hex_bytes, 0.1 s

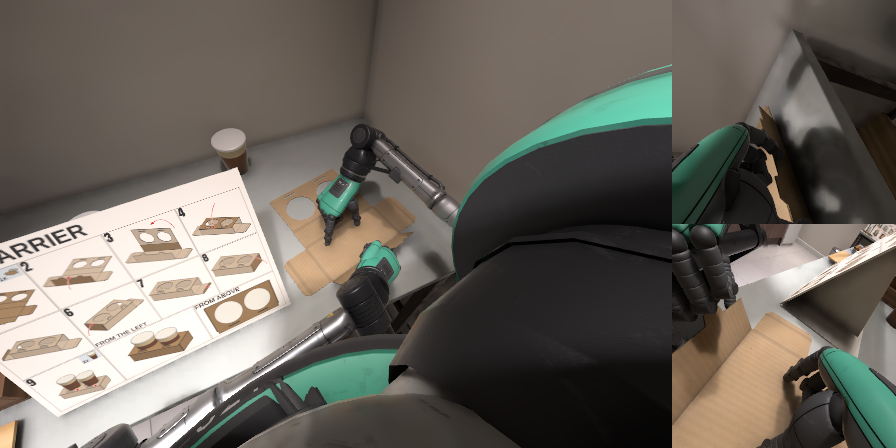R 30 577 369, 12 98 -15, -77 0 -63, 53, tips 17 0 126, 16 92 127, 6 45 63, -10 43 56, -22 42 51. L 77 551 250, -31 87 39, -78 0 -62, 47, tips 16 -4 123, 15 -89 124, 6 -43 74, -10 -40 66, -21 -39 59. Base. Head -36 54. Camera 593, 2 83 56, 100 -3 0

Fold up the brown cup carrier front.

8008008008008008009A08008008008008008008008008008008008008008008007F78008008008008008277EB7FE7FF800800800800800800800800800800800800800800800800800
